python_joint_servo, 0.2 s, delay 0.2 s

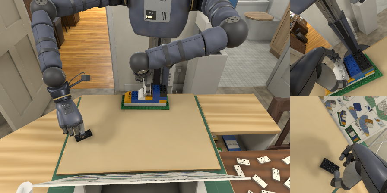R joints 86 41 -116 77 105 -25 -17, 627 -203 46, 0 0 -100, 72 69 0, 19, tips 17 23 106, 17 70 107, 6 43 74, -10 40 66, -21 39 59. L joints 86 13 -106 88 126 -83 -100, 375 13 106, -5 9 -99, 98 21 -3, 57, tips 15 -12 124, 24 -84 126, 6 -84 125, -10 -42 56, -22 -41 51. Torso joints 794. Base. Camera 1032 123 618, -75 -14 -65, -20 98 2
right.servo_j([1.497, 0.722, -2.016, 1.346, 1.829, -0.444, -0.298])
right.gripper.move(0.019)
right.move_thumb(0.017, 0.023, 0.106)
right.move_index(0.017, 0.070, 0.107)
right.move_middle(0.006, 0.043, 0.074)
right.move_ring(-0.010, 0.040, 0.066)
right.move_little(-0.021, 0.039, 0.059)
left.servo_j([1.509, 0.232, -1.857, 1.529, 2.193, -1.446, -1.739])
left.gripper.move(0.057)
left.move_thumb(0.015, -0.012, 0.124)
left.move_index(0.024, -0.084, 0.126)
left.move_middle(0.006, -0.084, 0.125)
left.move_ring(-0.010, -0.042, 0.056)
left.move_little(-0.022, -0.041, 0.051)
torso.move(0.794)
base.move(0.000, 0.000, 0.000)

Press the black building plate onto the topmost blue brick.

right.servo_j([1.457, 0.709, -2.007, 1.320, 1.826, -0.423, -0.314])
right.move_index(0.017, 0.070, 0.108)
left.servo_j([1.491, 0.248, -1.865, 1.534, 2.184, -1.445, -1.749])
left.gripper.move(0.043)
left.move_thumb(0.018, -0.053, 0.113)
left.move_index(0.022, -0.061, 0.122)
left.move_middle(0.006, -0.063, 0.120)
left.move_ring(-0.011, -0.042, 0.056)
left.move_little(-0.021, -0.041, 0.051)
